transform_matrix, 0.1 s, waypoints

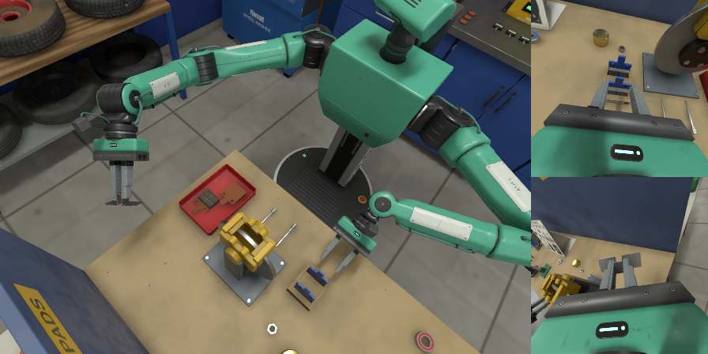R 856 -219 293, 60 59 -54, 52 -80 -29, 14. L 577 237 116, 82 -2 -58, -3 -100 0, 40. Base. Camera 902 182 909, -43 -28 -86, -66 74 9
right matrix: 0.607 0.522 0.599 0.856 0.109 -0.801 0.589 -0.219 0.787 -0.292 -0.543 0.293; gripper: 0.014
left matrix: 0.576 -0.027 0.817 0.577 -0.018 -1.000 -0.020 0.237 0.817 -0.003 -0.576 0.116; gripper: 0.040
base: 0.000 0.000 0.000

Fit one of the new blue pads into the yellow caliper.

right matrix: 0.607 0.523 0.599 0.856 0.108 -0.801 0.589 -0.219 0.787 -0.293 -0.542 0.294; gripper: 0.000
left matrix: 0.576 -0.026 0.817 0.585 -0.017 -1.000 -0.020 0.237 0.817 -0.002 -0.576 0.110
